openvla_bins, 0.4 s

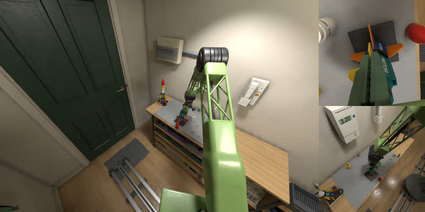R 282 92 1135, 0 78 63, -67 46 -58, 2. Base. Camera 931, 0 -78 -63

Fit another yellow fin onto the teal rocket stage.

128 134 133 128 128 128 0 128 128 128
